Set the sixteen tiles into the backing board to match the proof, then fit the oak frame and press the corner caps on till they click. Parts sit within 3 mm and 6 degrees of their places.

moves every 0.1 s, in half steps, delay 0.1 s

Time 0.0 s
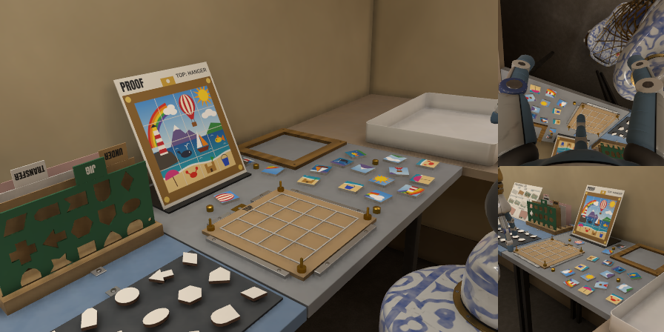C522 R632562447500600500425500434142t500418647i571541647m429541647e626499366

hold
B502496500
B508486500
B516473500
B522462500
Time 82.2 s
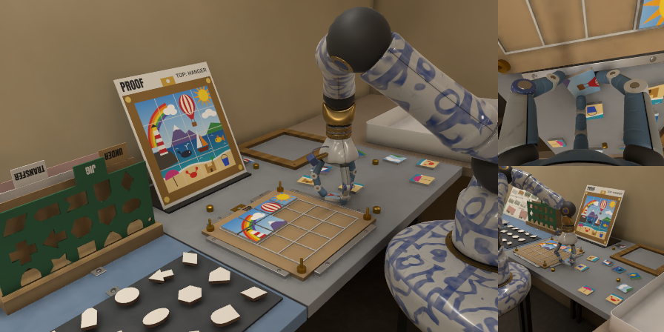C522 R546619496501600500485500599049t500464647i531517647m476514648e538519423

Rm507496499
hold
hold
Rm508495499
hold
hold
R497506497m509495498
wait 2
Rm507495499
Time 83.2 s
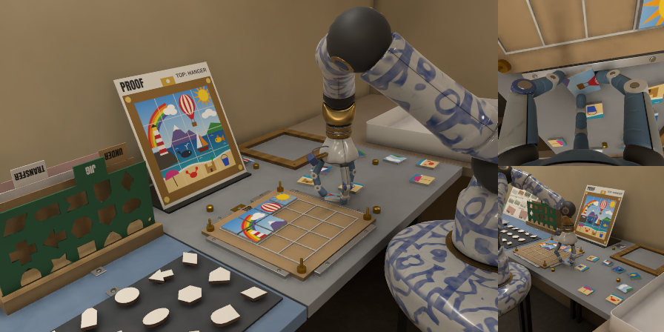C522 R546618496501600501485500599047t500464647i531517647m479513648e538519423

hold
hold
Rm508495498
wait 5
Ri499500500m505497498
Rt500506499i495497499m509494496
Rt500509498i491495498m513492494
hold
Rt500509498i493496498m509494497
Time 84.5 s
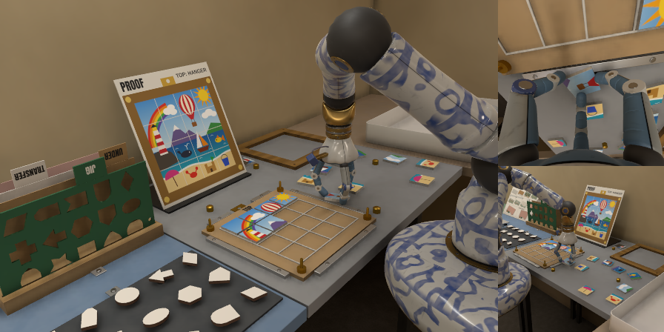C522 R546618496501600500485500599039t500466647i527516646m485509645e538519423

Ri495495498m501499501
hold
Rt500506498i495494498m498502502
hold
Rt500504499i497495499m499501502
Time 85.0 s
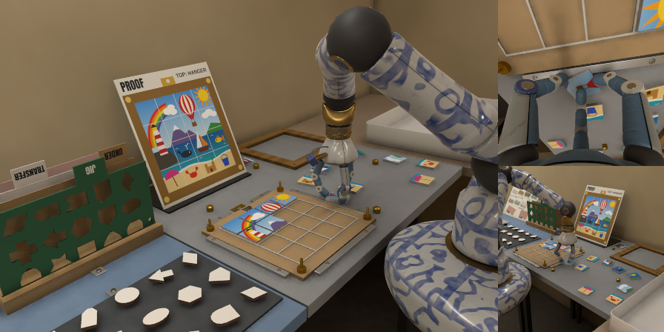C522 R546619496500600500485500599031t500469646i525515645m491506644e538519423

Rt500501500i499499500m500500501
Rt500498501i501501500m500500499
R500504500t500498500i502502500m499501500
Rt500497500i502502500m498501500
Rt500497500i503502500m497502501
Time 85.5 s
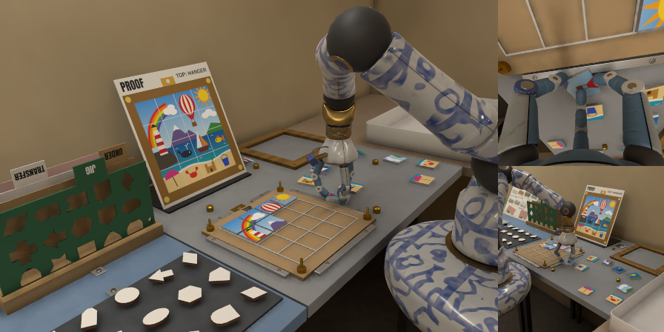C522 R546619496500600500485500599033t500468646i526515645m491506643e538519423

Rt500494500i506504500m491505501
Rt500491500i509505501m478513503
Rt500494500i507504501m470517503
Rt500498500i503502501m471517502
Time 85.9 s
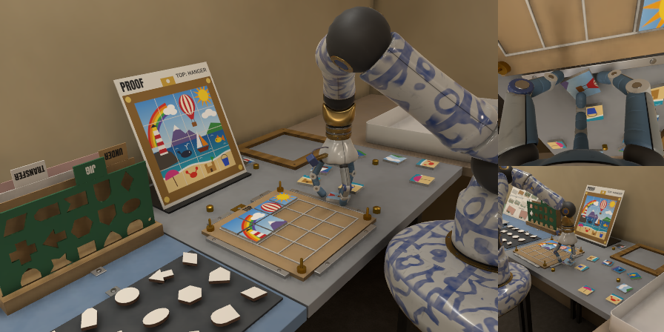C522 R546619496500600500485500599051t500460646i533519646m480512644e538519424

R500496500t500502500i500500501m477513500
R500474500m496502501
R500456500t500501500m506496501
R501470503m510494501
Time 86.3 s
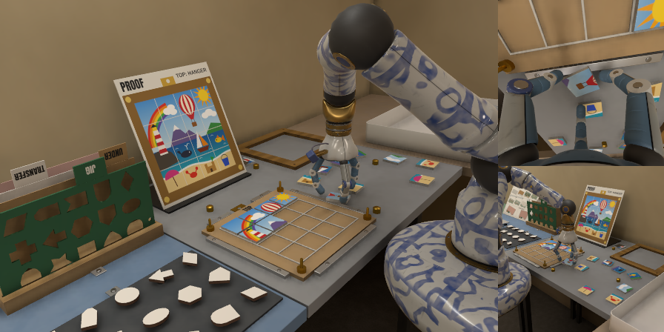C522 R546615496500600500485500599069t500461646i534520647m457525646e539518423

R500496504
R499512504e490510504
R499514502e490510504
Re495506502
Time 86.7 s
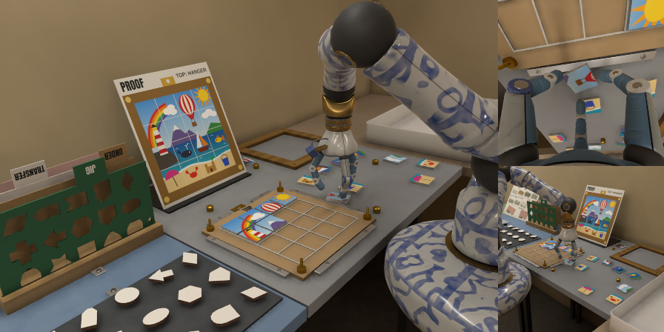C522 R546614496500600500485500599062t500461646i534520647m465520647e539518422

hold
R501500498
Rt500502500i497498500m503499500
Rt500501500i497498499
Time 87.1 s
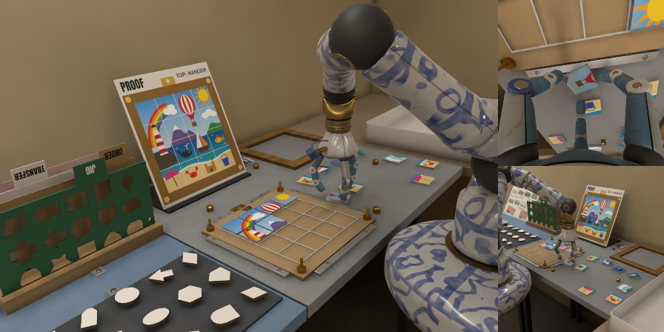C522 R546615496500600500485500599062t500461646i534520647m466520647e539518423

Rt500505499i493496498m507496498
Rt500503500i498499500m503498500
Ri496498499m504498499
Ri501500501m499500501
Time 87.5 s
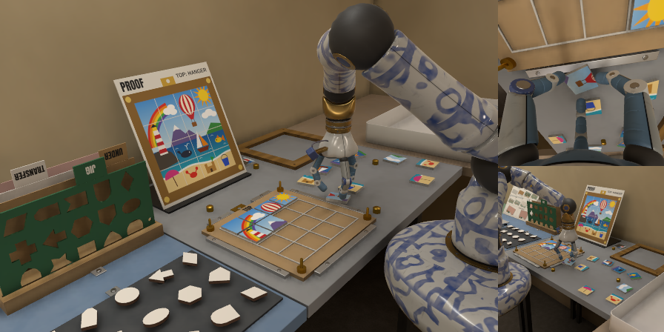C522 R546615496500600500485500599051t500465646i529517646m471517646e539518423

Rt500502500i497498500m502498500
Rt500500501i502501501m499500501
hold
Rt500499500
Rm499501500
R500500500500498500500
R505504498500480500500
R510508496500464500500
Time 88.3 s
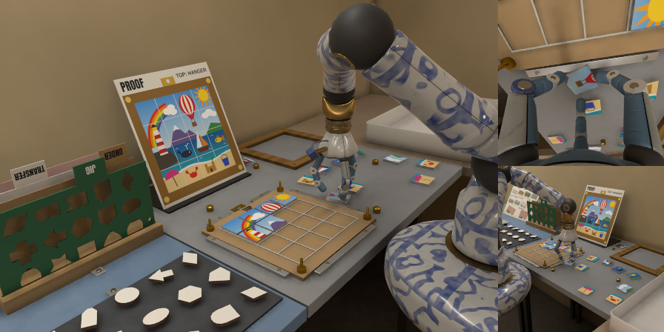C522 R546615496500600500483500599053t500465646i530517647m470517647e539518423

R508510497500472500500
R503512499
R500512500500498500500
R500508500
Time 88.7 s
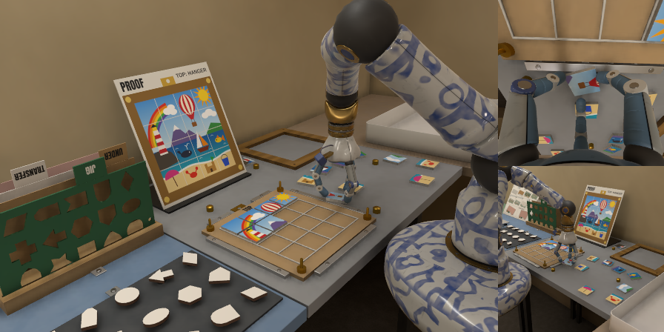C522 R547618496500600500467500594053t500465646i530517647m470517647e541516424

R501504498
R501504498m503499500
R500504500t500499500m505497500
hold
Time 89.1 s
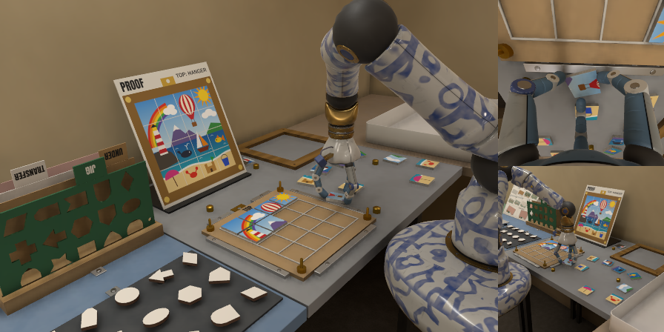C522 R547618495500600500467500594053t500465646i531518647m471517647e540516424

Rm504497500
Rm505497500
hold
Rm505497500
Rm505497500
Rm506497500
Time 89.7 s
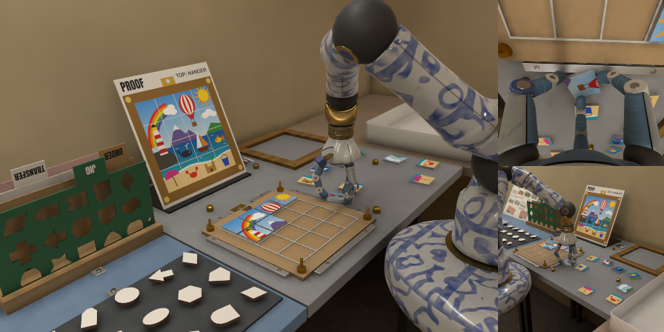C522 R547619496500600500467500594050t500464646i531518647m475514647e540516424

Rm506497499
Rm506497499
Rm506496499
Rm505497500
Rm505497500
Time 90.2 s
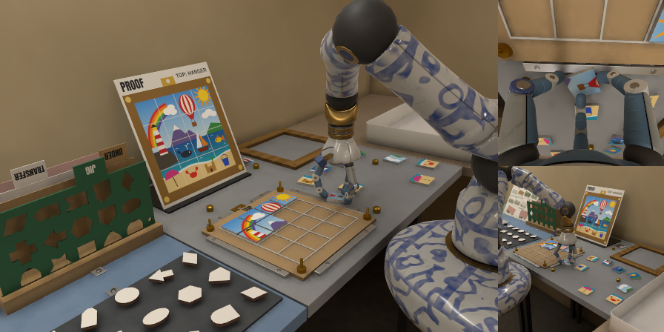C522 R547618496500600500467500594047t500464646i531518647m480512647e540516424

Rm505497500
Rm506497499
Rm507496499
hold
Rm506497499
